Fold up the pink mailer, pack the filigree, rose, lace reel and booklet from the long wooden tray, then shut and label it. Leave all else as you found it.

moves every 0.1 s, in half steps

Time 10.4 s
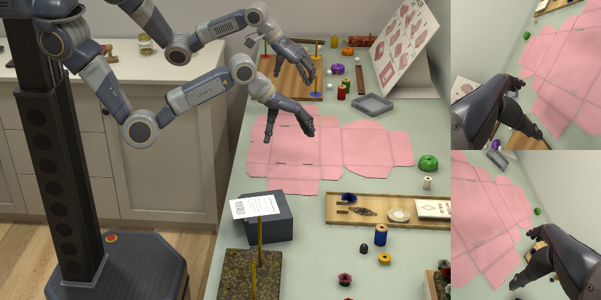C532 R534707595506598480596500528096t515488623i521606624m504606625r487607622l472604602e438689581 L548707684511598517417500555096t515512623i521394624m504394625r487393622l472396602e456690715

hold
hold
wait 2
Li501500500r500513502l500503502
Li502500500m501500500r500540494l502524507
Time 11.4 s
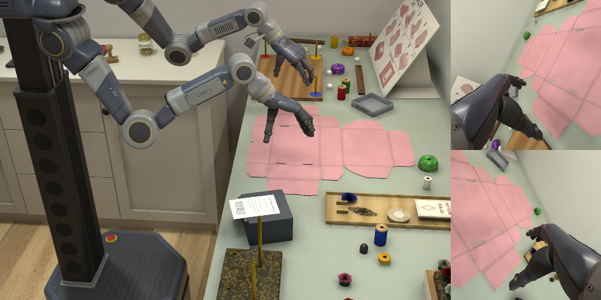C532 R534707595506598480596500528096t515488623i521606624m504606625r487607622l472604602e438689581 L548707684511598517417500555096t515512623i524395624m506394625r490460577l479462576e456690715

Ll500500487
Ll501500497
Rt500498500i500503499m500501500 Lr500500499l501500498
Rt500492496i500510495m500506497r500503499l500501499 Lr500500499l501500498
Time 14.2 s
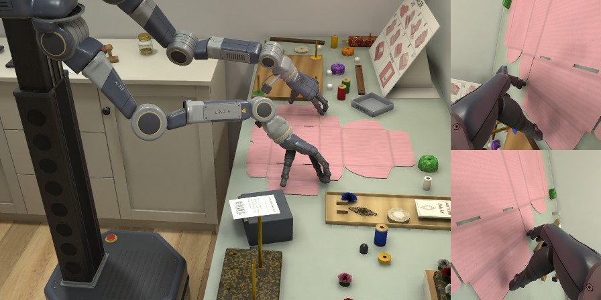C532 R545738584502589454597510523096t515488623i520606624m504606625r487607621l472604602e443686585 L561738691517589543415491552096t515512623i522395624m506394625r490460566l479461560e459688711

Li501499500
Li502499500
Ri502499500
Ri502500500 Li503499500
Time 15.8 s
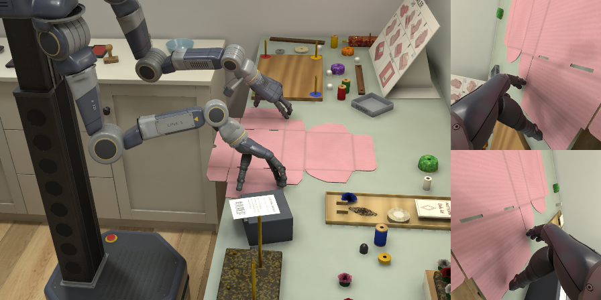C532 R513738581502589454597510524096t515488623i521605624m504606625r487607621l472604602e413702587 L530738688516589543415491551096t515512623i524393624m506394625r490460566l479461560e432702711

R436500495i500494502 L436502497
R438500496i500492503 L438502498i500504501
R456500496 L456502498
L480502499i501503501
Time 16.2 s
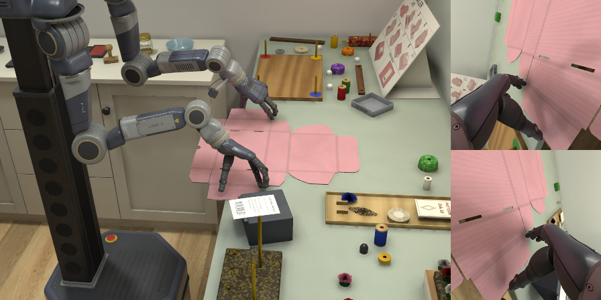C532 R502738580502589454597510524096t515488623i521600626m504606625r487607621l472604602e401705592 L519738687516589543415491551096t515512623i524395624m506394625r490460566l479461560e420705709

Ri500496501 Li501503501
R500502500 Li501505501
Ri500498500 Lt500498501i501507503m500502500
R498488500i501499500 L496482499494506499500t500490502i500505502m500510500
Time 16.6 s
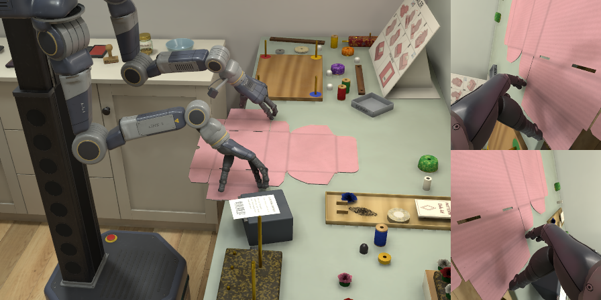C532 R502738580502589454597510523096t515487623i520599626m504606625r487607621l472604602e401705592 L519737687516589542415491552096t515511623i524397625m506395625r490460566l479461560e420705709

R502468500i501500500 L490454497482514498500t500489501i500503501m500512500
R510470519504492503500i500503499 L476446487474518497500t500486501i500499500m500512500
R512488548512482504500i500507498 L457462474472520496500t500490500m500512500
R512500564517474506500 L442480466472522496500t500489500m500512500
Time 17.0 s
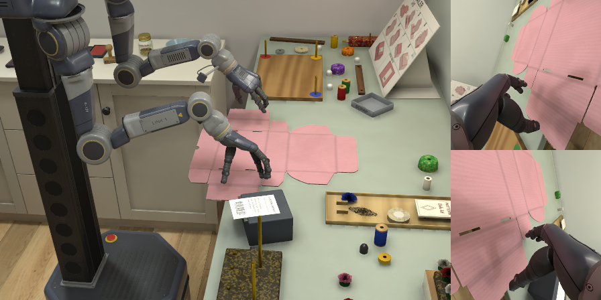C532 R504734587503591459594511533096t515487623i521603625m504606625r487607621l472604602e405704590 L513729682524595522423504564076t515496625i524398626m506411625r490460566l479461560e413706707

R513502568519472507500i500505499e525492481 L435490459470522496500t500489500i500499500m500512500
R513504566520472505500 L431494456470520496500t500496500i500502501m500501500l500500499
R512504564520474505500 L429496456470520496500t500501500i500501500m500501500
R511502566519474507500 L429498458471520494500t500498500i500507500m500502500
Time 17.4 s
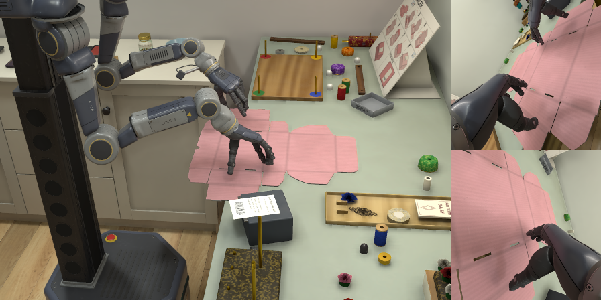C532 R508735602506596474584509553096t515487623i521606624m504606625r487607621l472604602e410703587 L498727672528596496435522572067t515490625i524400626m506416625r490460566l479461559e396704700

R509502566517472506500 L431498458471522494500t500498500i500509499e435480459
R509500566518472504500 L431496460470522496500i500510499
R510500564520474505500 L431496460470522496500t500498500i500510500
R510500562519474507500 L431498458470522496500t500498500i500512500e451478489
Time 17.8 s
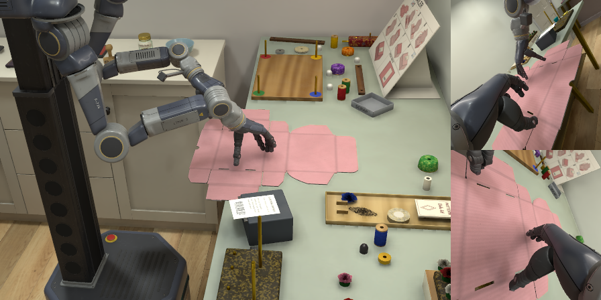C532 R510735617506599489571504570096t515487623i521606624m504606625r487607621l472604602e417701585 L483727662529591470448541575056t515487625i524413626m506420625r490460566l479461559e382699692

R510502562519472507500 L431502460470522496500t500491499i499504500m500506499r500500499e456480500
R506508543514480504500 L436524463476516497500t500501500i500500499m500501500e457478504
R502516518 L442552466486510498500t500500499i500501500m500501500r501500500e459478505
R497520504 L457568476t500503500i500504500m501497500r500500501l500500501
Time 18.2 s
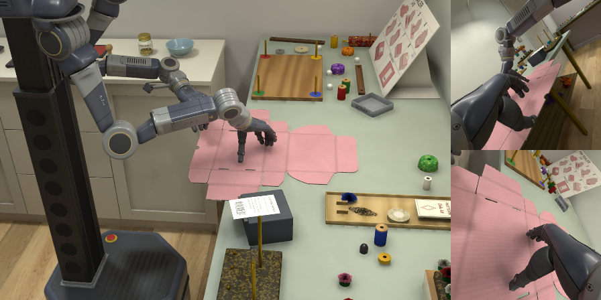C532 R512738625504600497563500578096t515488623i521606624m504606625r487607621l472604602e422698585 L470734653527585455457553573051t515485624i524417625m506422625r490460566l479461559e373694693

R496524499 L480570487
R498516500 L517550492m500499500
R498512500 L550522491t500498500i500502500m500501500
L549482494502500502500t500497500i500501500r500500499
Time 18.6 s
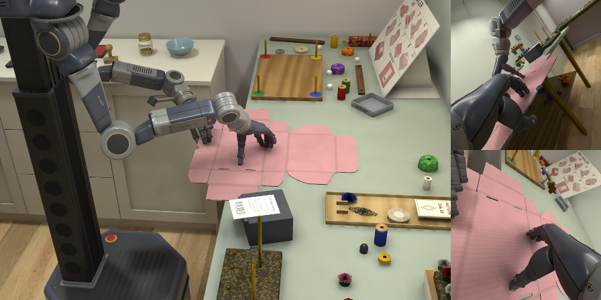C532 R512739625505600498563498578096t515487623i521606624m505606624r487607621l472604602e422699585 L475742651527585455457553573049t515485624i523421625m506421625r490460567l478461560e377697694

L526448499506500503500t500499500
Rm499501501 L516436498511500506500t499498500i500501500
L523438495517500510500t499486498i500506499m500505499r500500498l501500498
Rt501502501m500502501 L537446493519500511500t500474495i499512498m499511497r500500497l501500497
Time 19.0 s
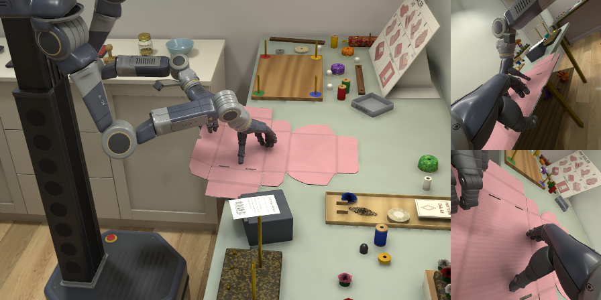C532 R512739625505600497563500578096t514487623i521606624m503606625r487607621l472604602e422698585 L479730651522590463454543578046t517485624i523424625m506424625r490460565l479461559e382699697

L552454489519500511500t501465491i499515497m499514496r500500497
L561468484513500508500t500472493i499509498m500509497r500500497l501500497
Rt503503501m501500500 L567482483t498508502i501494502m501494503r500500499l500500499
L565498484502500500500t497516504r500500502l500500502
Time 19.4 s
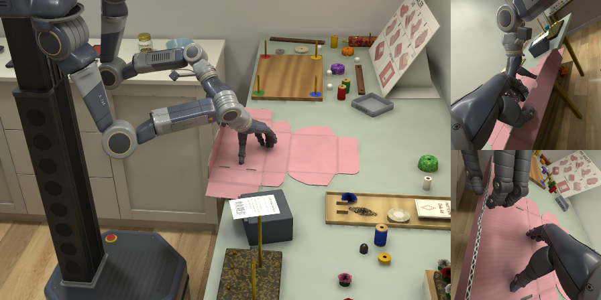C532 R512739625505600496563500578096t514487623i521606624m502608625r487607621l472604602e422698585 L492726649517594470452535581028t518473623i523431624m506431624r490460562l479461556e399704703

Rt504503501m502499500 L564510486t496518503m500492503r500500502l500500502
Rt503502501 L545512494t494510501r500500502
Lt493505500r500500502l500500502
Rm503496501 L489492507t492502500
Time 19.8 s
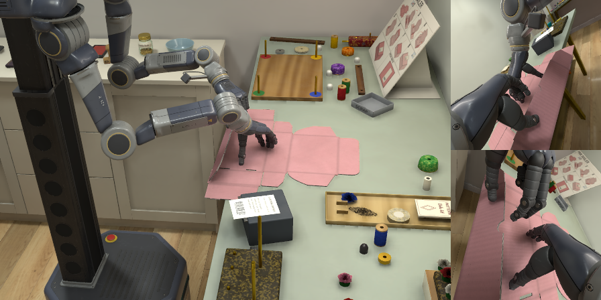C532 R512739625505600497563499578096t516489623i521606624m503610624r487607621l472604602e422699585 L499727647517594471452534581045t519486625i524426626m506426625r490460564l479461558e409705706

Rt501501500m503495502 L466474510t491500499
Rt501501500m503495502 L456458524497494504500t492497499
Rt501501500m503494502 L458448543497488508500t494495499
L471460536499490508500t497495499
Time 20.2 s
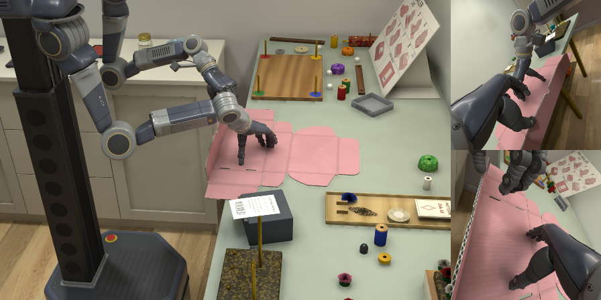C532 R512739625506600498563498577096t516488623i521606624m504609625r487607621l472604602e422699585 L491718653516594470446534577044t510485624i524426626m506426625r490460566l479461560e401705703

Rm503493501 L487482518t500495500
R494510501 L495496505500498502500t504497500
Rm503492502 Lt505498500
hold
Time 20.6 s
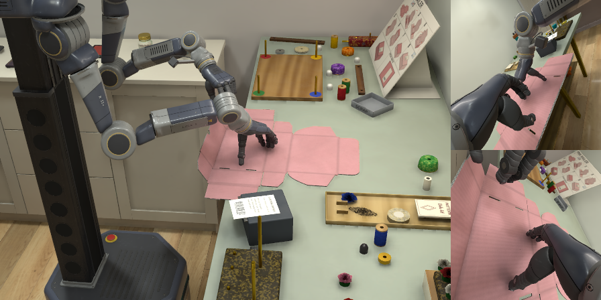C532 R512739625506600498563498577096t516487623i521606624m504608625r487607621l472604602e422699585 L490717654515594470445533576040t514481624i524426626m506426625r490460566l479461560e400705703

Rm502492502
Rt500502501m502491502 L498500500
hold
hold
Rm502490501
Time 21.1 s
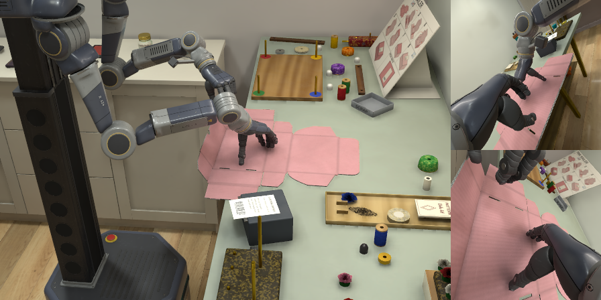C532 R512739625506600498563498577096t516487623i521606624m504608625r487607621l472604602e421699585 L490717654515594470445533577040t515481624i524426626m506426625r490460566l479461560e400705703

hold
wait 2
Rt500503500m502490501 Le505502511
Rm503490502 L498500502t500503500i500497500m500497500
Rt500503501 L483504520494490503500
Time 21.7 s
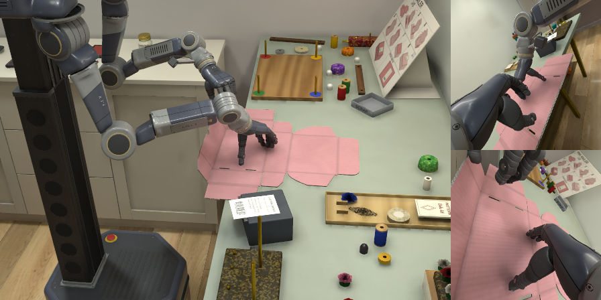C532 R512739625506600498563498577096t515487622i521606624m504607625r487607621l472604602e422699585 L490717654515594470445533577041t515481624i524426626m506425625r490460566l479461560e400705704

Rt500501501m502493501l500501500 L468512546487478510500i500497500e434486495
Rt499504501i500497501m500497500 L456516555484474512500
Rt499509503i500495502m500496501 L454516556484474512500
Rt500508502i500496501m500497501 L456516557484474512500
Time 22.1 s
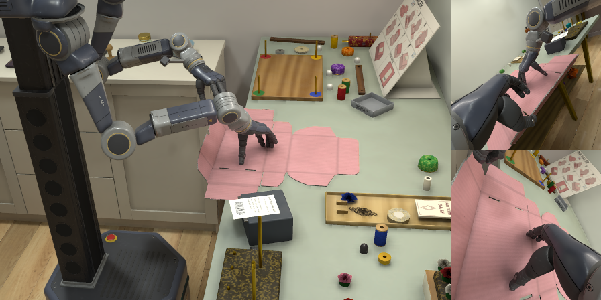C532 R512739625506600498563498577096t515489623i521604625m503608624r487607621l472605602e422699585 L482720665513592463429535561046t515483624i524423626m506423625r490460566l479461560e384700702

Rt500504501i500498500 L458516555484474512500
Rt501502501i500501500m501497501 L460516555484474512500
Rt501501501 L461520553484474512500
Rt500500501i500503499 L472532545486478512500
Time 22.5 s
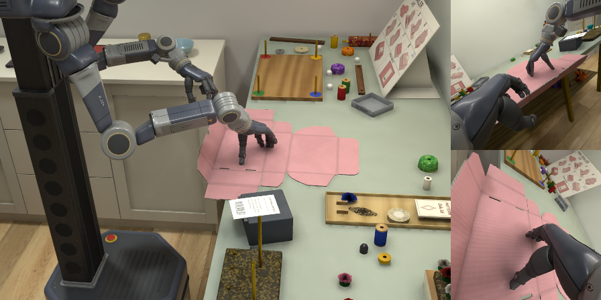C532 R512739625505600498563499578096t515489623i521603625m503608625r487607621l472605602e422699585 L473724677514588454416535541046t515483624i524423626m506423625r490460566l479461560e371693696

Rm501498501 L489546535488482511500
L516564518493488505500
Rt501500500 L540572503t500499500
L559536494i500501500m500501500
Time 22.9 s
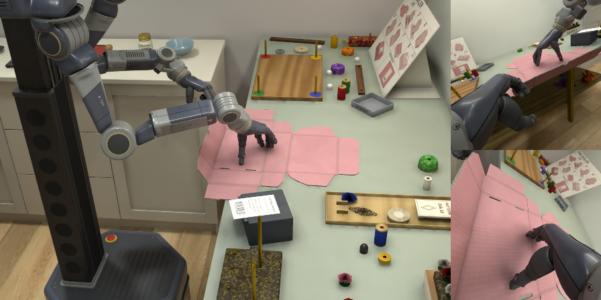C532 R512739625505600498563499578096t515489623i521603625m503608625r487607621l472605602e422699585 L476737681514586450411533531046t515483624i524423626m506423625r490460566l479461560e374695695

L570492491
L561474482
L541476465
L518482456
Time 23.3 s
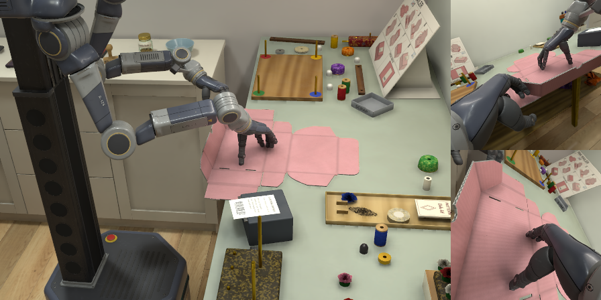C532 R512739625506600498563498578096t515488623i521603625m503608625r487607621l472605602e422699585 L488734677514586450411532532043t515483624i523425625m506424625r490460566l479461560e384700699

L502486456i501500500
L491492458t500499500m500501500
L487496462t500497500i501502500m500503500
L488500468t500495500i500502500m500502500l500500499
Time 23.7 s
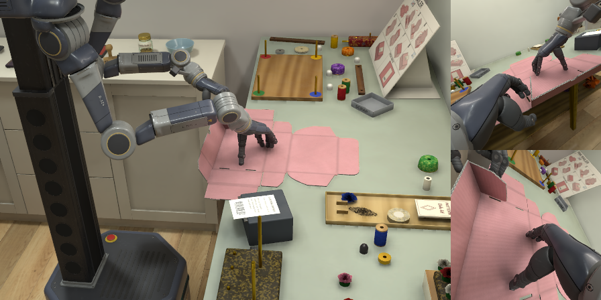C532 R512739625506600498563498578096t515488623i521603625m503608625r487607621l472605602e422699585 L488732669514586451411533531042t515482624i524426625m506424625r490460566l479461560e382699700

L492502473t501487498i499506499m500506499r500499498l500500498
L495504477t501484497i499508499m500507498r500500497l501500497
L496504483t500493499i500504499m500503499r500500497
L498504488t500500501i500502500m500502500r500500497l501499497
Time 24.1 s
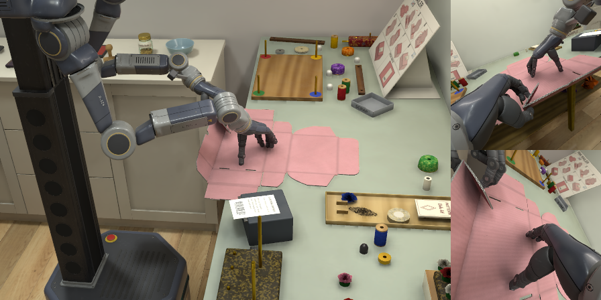C532 R512739625506600498563498578096t515488623i521603625m503608625r487607621l472605602e422699585 L487733663514586451411533531020t516468622i523434624m506432624r490460563l479461557e380699701

L500502488t500502501i501501501m500501501
L499502490r500499499l500499499
L497502492t500498500i500502500m500503500
L499502492t500498500i500502500m500503500
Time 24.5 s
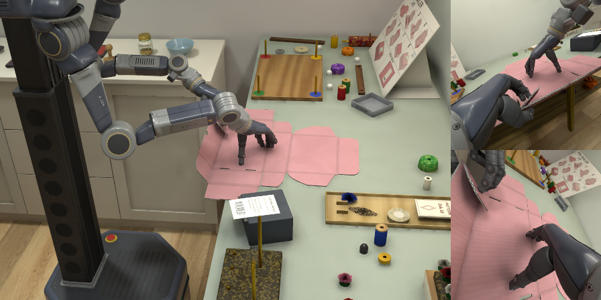C532 R512739625506600498563498578096t515488623i521603625m503608625r487607621l472605602e422699585 L487733661514586451411533531021t516470623i523435625m506433624r490459561l479460555e380699701

Lt500498500i500502500l500500501
Lt500498500i500502500m500502500r500500501
L498500500t500496499i500503499m500503499
Lt500495499i500503499r499500499l500500499
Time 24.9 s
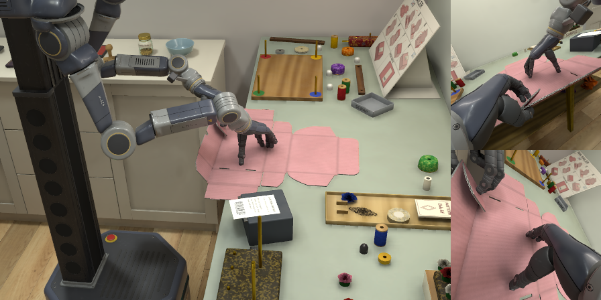C532 R512739625506600498563498578096t515488623i521603625m503608625r487607621l472605602e422699585 L487733660514586451411533531016t516468623i523437625m506436624r490459562l479460556e380699701

L500498500r500500498
L504490499t500499500i500501500m500499500r500500499
L508476499t500502501i500498501m500497501r500500501l500500501
L505446507t501504500i500497500m500496501r500500501
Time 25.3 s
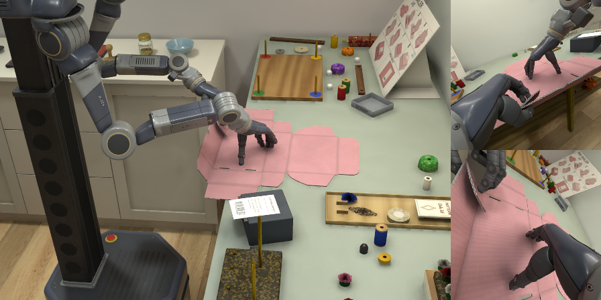C532 R512739625505600498563498578096t515488623i521603625m503608625r487607621l472605602e422699585 L487731660514586451411533532017t515468624i523437625m506436624r490459561l478460555e381699701

L496418516t501504500i500496500m500495501
L492438513t501503499i500495500m500495500
L495478505t500505500i500494500m500495500r500500502l500500501
Li500495500l501501502
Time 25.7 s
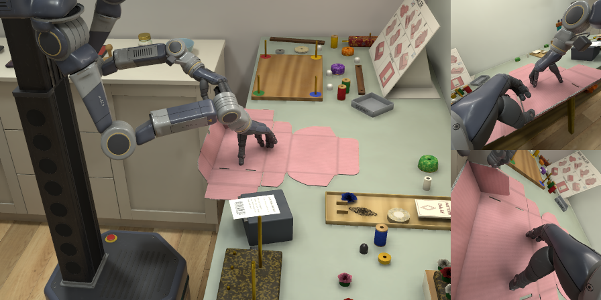C532 R512739625506600498563498578096t515488623i521603625m503608625r487607621l472605602e422699585 L487720662514586451411533531028t516474623i523432625m506430624r490459562l478460557e382699701

Lt499504501m500498501l501501503
Lt499503501i500498501m500499501r500500502
hold
Lt500501500r500500502
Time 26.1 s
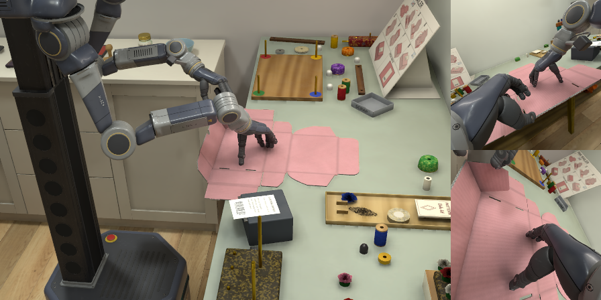C532 R512739625506600498563498578096t515488623i521603625m503608625r487607621l472605602e422699585 L487720662514586451411533531035t515478625i523428626m506428625r490459565l479461559e382700701

L500500498
hold
hold
hold
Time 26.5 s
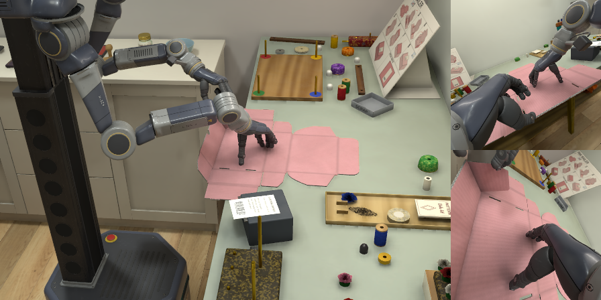C532 R512739625506600498563498578096t515488623i521603625m503608625r487607621l472605602e422699585 L487720662514586451411533531036t515479624i523428626m506428625r490459566l479461560e382700701

R494488499 L537490513503512494500t500507500i500493500m500493500
R492470501497502504500 L573482526508524487500
R490474503500514502500t500499500i500503499l500499500 L591478530510528483500
R479490503502526502500 L589480530510528483500
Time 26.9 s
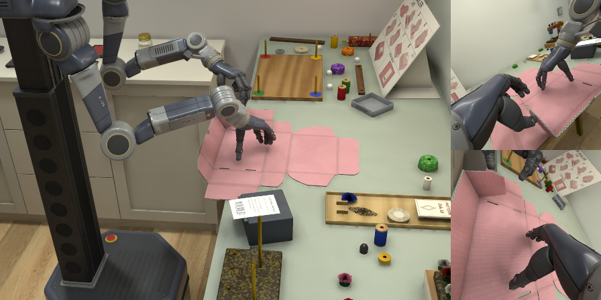C532 R510736625503600497568500573096t515488623i521604625m504606625r487607621l472604602e421699585 L503717667514587453421538548049t515485624i523421626m506421626r490459566l479461560e400705703

R471500502504532503500 L583488525510528485500m500499500
R471500502504534503500l501499501 L582498521510528485500
R471502504504534503500 L583514515510528483500
R475504505504532503500 L584526509510526483500
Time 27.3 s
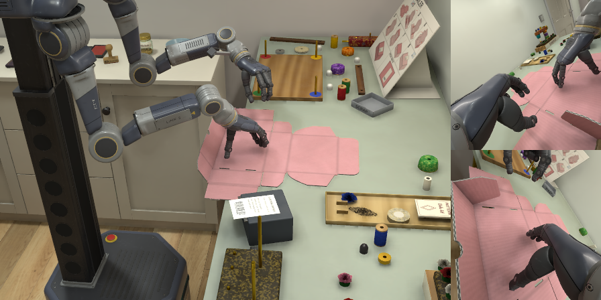C532 R504736626501600500585499553096t515488623i521606624m504606625r487607621l472604603e412703589 L522718671514589457438542566050t515486624i523421626m506421626r490459566l479461560e424704706

R484516502502520502500l500501500 L584534505510526483500
R492524501500506498500 L584538503510528483500
R494516501498500488500 L580540503510526483500
R492500501495498475500 L574538502510524485500
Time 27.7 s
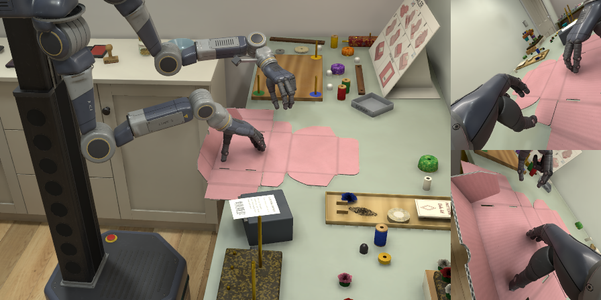C532 R503739626507600499587494548096t515487623i521606624m504606625r487607621l473603603e406704592 L541727672516590460458543580050t515486624i523421626m506421626r490459566l479461560e446697710

R488496502492498469500 L546524502507516491500
R488496500492500467500 L512510500
R490496499495500477500 L493526495
Rt500501500 L487546490
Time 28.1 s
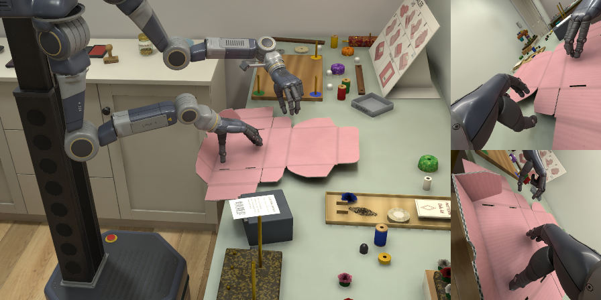C532 R502738626525597495585480549096t515488623i521606624m504606625r487607621l473603603e393705597 L544732672517591461464542583050t515486624i523421626m506421626r490459566l479461560e453692710

L487540478
R500504500502500500500 L490518470
R504504499504500513500 L493498475
R506506499505500525500 L494492483t500498500i500503500m500503500
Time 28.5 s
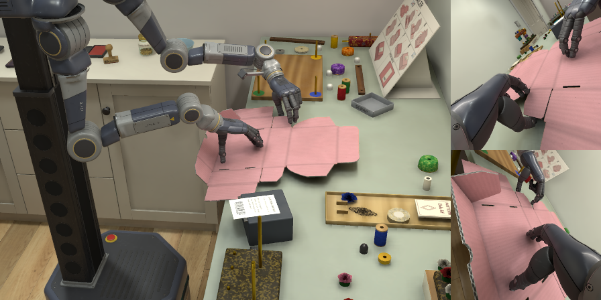C532 R502739626519598496586486549096t515487622i521606624m504606625r487607621l473603603e396705596 L542735667517591462463542583050t514486624i523421626m506421626r490459566l479461560e452694708

R508506499506498531500 L491488489500506500500t501494500
R508506499508500531500t501502501 L485482490500510500500t502488499i500506499m500505499r500500497l500500498
R504508499505500521500 L486472484500508500500t503479496i499508498m500508497l500500497
R498512498 L487468476502504500500t503478495i499509498m500509497l501500497
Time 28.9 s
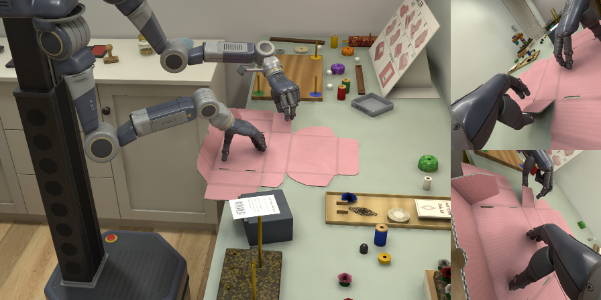C532 R503739626501600500587499549096t515488623i521606624m504605625r487607621l473603603e408704591 L540731664515591461468542585029t515472623i523429624m506428624r490459563l479461557e451694708

R494516497t500501500m499502500 L489468464506500503500t503480494i499509498m500509497r500500497l501499497
L488474454508498503500t501491497i500504499m500504499
Rt500499500 L489486444512500504500t501494499i500502500r500500497l500500498
L488498440515500506500t500500501i500499501m500499501r500500497l500500498
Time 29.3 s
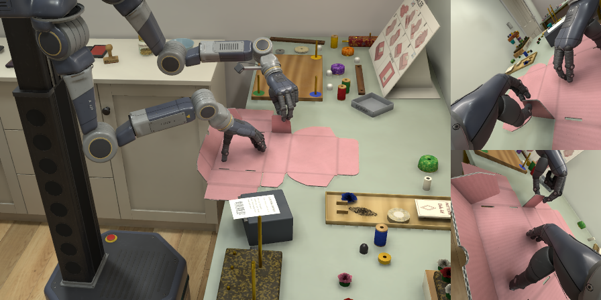C532 R503739626502600501587498549096t515488623i521606624m504606624r487607621l473603603e408704591 L537727654512594468467534588011t516460620i523434623m506434622r491459561l479460555e450694705

Rm499501501 L488514440517500506500t501497499i500501500m499500500l500500498
L487530446515500506500t501500500i500499500m500499501r499499497l500499498
L488546456513500506500t500508502i501495501m500495501l500499498
Rm499502501 L490554466510500503500t500501502i500504501m500505501r500499498
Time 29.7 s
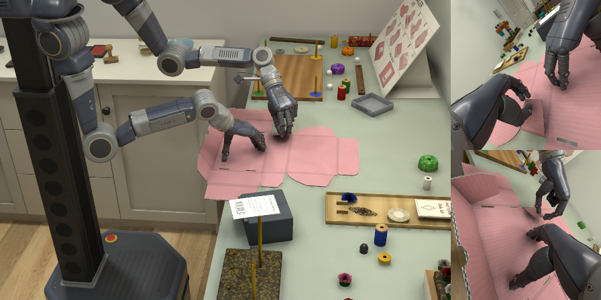C532 R503739626502600501587498549096t515488623i521606624m504606625r487607621l473603603e408704591 L535735643508597479466522591017t516463621i523432624m506431623r490459557l479459552e452694701

R496514499 L494538481506500501500t500499501i500506500m500506500r500499498l500499499
Lt501493499i500508499m500508499r500499499l500499499
Rt501499499m499501501 Lt501491498i500507499m500507499r499499499
Lt501491498i500506499m500506499r500499500
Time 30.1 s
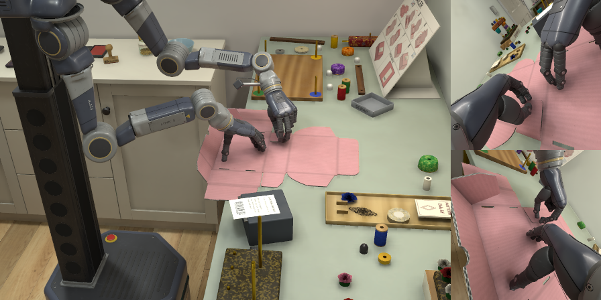C532 R503739626502600501587498549096t515488623i521606624m504606625r487607621l473603603e408704591 L535737642508598481465521592001t516457620i523441624m506440623r490458556l478458551e452693700

Lt501492498i499505499m500505499
Rm499502501 Lt501493498i499505499m500505499
Rt501501500 Lt500498500i500503499m500503500
Rt501502500 L500500502t500501501i500502500m500501501
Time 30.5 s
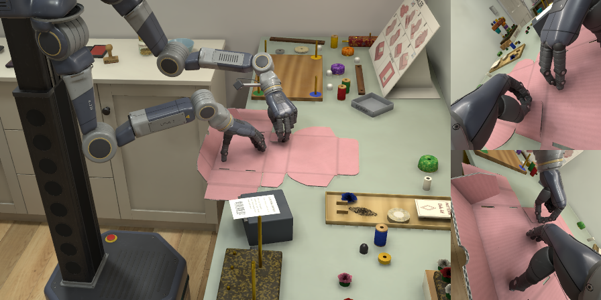C532 R503739626503600501587497549096t515488622i521606624m504606625r487607621l473603603e407704591 L535737642508598481466521592000t516453619i523444623m506445622r490457556l478458551e452693700

Rt501503501m499502501 L503476510t500506502i500498500m500497501r500500501l500501501
Rt501504501 L505444523t499511504i500496501m500494502r500501504l501503503
Rt501505502 L505418535t499523504i501486501m500484502r500502508l501502507
Rt501505502 L498412546t499528503i501480502m500478502r500501505l500501505
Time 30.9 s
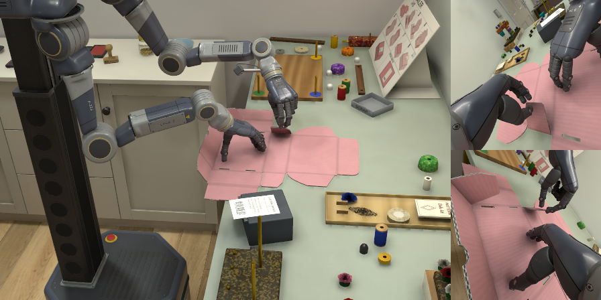C532 R503739626503600501587497549096t515489623i521606624m504606626r487607621l473603603e407704591 L535724647508598481466521591019t515468624i523435625m506434625r490459562l479461556e453693702

L476444561492496499500i501482501l500500503
Rt501504501 L450486572486492498500r500500502l500500502
Rt501503500 L437510576482492498500
L437514576482490496500
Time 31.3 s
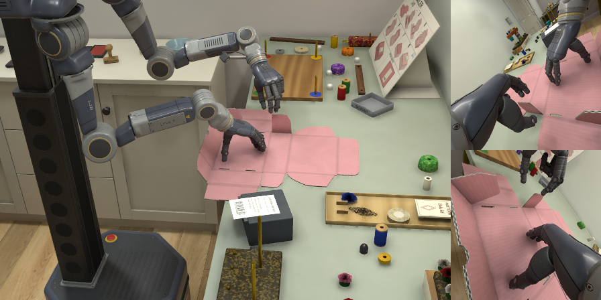C532 R503739626503600501587497549096t515490623i521606624m504606626r487607621l473603603e407704591 L525721663512595471461531587050t515486624i524421625m506420625r490459564l479461558e441699707

L437514576482490496500r500500502l500500501
L437514576482490498500r500501501
L439514577482492498500
L439514577482492496500
